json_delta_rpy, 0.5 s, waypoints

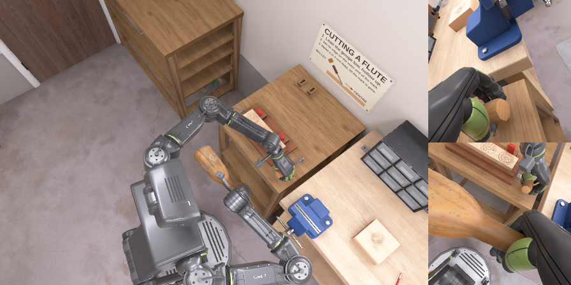R 267 40 1037, -37 15 -91, 90 28 -32, 0, tips 13 50 118, 20 40 121, 5 35 117, -11 44 118, -27 46 108. L 531 74 898, -5 2 -100, -46 89 4, 27, tips -11 -24 119, 22 -63 123, 6 -70 125, -11 -75 122, -27 -71 109. Base. Camera 107 -254 2278, 14 39 -91, 93 -37 -2

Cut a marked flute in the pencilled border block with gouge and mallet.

{"right": {"position": {"x": -0.2, "y": 0.5, "z": 2.1}, "rotation": {"roll": 1.3, "pitch": 0.2, "yaw": 0.0}, "thumb": {"thumb_x": 9.0, "thumb_y": 28.9, "thumb_z": -17.1}, "index": {"index_x": -3.2, "index_y": -24.5, "index_z": -17.7}, "middle": {"middle_x": -0.5, "middle_y": -0.2, "middle_z": 0.6}, "ring": {"ring_x": -0.4, "ring_y": -0.5, "ring_z": 0.3}, "little": {"little_x": 0.6, "little_y": 0.0, "little_z": 0.0}}, "left": {"position": {"x": 2.5, "y": -1.6, "z": -6.5}, "rotation": {"roll": 0.2, "pitch": -0.7, "yaw": -0.1}, "grip": 0.13, "thumb": {"thumb_x": 13.8, "thumb_y": -33.1, "thumb_z": -9.0}, "index": {"index_x": -1.3, "index_y": 12.3, "index_z": -4.5}, "middle": {"middle_x": -0.6, "middle_y": 9.5, "middle_z": -3.8}, "ring": {"ring_x": -0.9, "ring_y": 5.5, "ring_z": -0.7}, "little": {"little_x": 1.2, "little_y": 4.3, "little_z": -0.5}}, "base": {"forward": 0.1, "left": 0.1, "turn_left": 0.0}}
